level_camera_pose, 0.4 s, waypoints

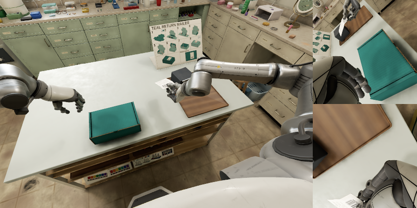R 67 495 518, -60 22 77, 12 98 -19, 0, tips 17 43 134, 27 53 135, 6 55 134, -11 46 60. L -369 477 351, -20 98 7, -86 -14 -49, 26, tips 15 -29 134, 25 -72 135, 6 -71 135, -11 -72 131. Base. Head -19 51. Camera 1450, 0 78 63, 100 0 0
R517624379440522577512598481000t500500500i500500500m500500500r500500500 L408619338480598507414486451026t500500500i500500500m500500500r500500500 B500500500 E500500

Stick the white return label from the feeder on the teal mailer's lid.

R496624365443527578513596476000t503528488i495486494m499489495 L408619338480598507414485451026
